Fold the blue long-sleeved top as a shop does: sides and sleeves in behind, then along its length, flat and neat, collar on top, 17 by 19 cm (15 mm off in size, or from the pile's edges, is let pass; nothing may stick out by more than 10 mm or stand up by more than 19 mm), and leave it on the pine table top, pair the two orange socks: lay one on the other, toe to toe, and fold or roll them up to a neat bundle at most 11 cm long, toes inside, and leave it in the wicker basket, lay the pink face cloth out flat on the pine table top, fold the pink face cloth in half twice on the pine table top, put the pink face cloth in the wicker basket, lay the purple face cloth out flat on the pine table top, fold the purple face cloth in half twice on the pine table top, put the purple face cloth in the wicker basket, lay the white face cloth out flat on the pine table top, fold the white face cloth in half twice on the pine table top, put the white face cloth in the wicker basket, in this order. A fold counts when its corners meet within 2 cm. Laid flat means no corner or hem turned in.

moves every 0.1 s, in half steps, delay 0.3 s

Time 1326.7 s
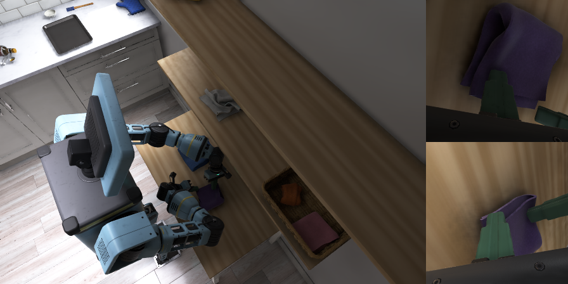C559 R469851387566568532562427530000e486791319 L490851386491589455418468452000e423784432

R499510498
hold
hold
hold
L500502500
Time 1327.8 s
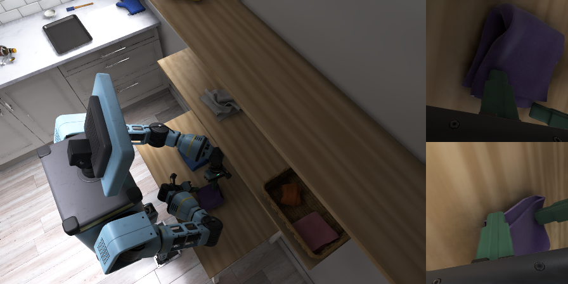C559 R469854387566568532561427530000e485792319 L491851386492589456418469452000e423784432

L508498507504500495500
L505500504
hold
L500500500
hold
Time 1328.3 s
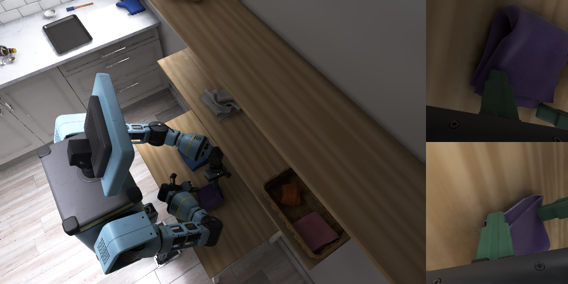C559 R469854387566568532561427530000e485792319 L493851388497591458416475451000e422784434

hold
L500488500498500507500
L498478497494500512500
L491484491494500509500
L481496487
L475502486e489506523
L476504488
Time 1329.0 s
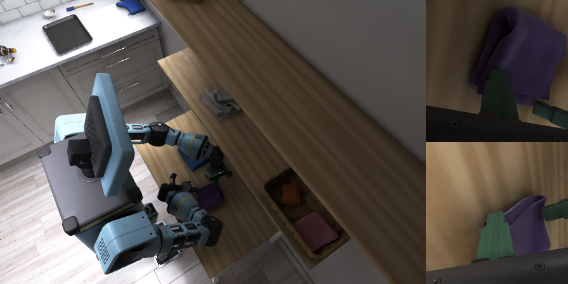C559 R469854387566568532561427530000e485792319 L493848388493590456418470452000e424783432

L484514492
L492522496
L497516500
L501506502
L504500505
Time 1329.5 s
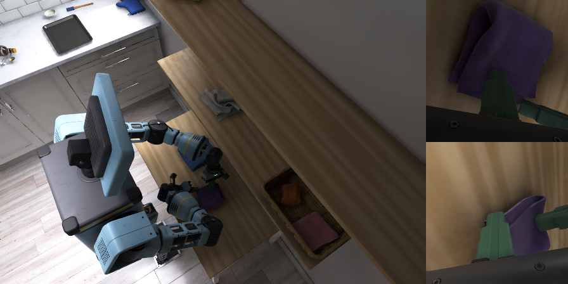C559 R469854387566568532561427530000e485792319 L487849384492589455418468452000e421785436

L508498507
L510500507
L510500507
L506500505
hold
